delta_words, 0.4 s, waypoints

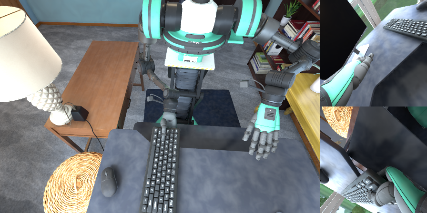R 11 665 288, -12 -4 -99, -1 100 -4, 17, tips 15 26 124, 21 58 125, 4 58 125, -13 58 122, -28 57 109. L 351 559 276, 0 100 2, 23 -3 97, 28, tips 55 -104 74, 26 -141 100, 5 -153 102, -17 -145 97, -40 -123 85. Camera 966, 0 81 58, 100 1 0

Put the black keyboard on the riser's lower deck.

R left 2 up 20 away 12 tipnear 11 ccw 3 tipleft 1 close 15t505545478i499476489m501488495r501493498l501497499 L right 0t500500500i501497496m500500500r500500500l500500500
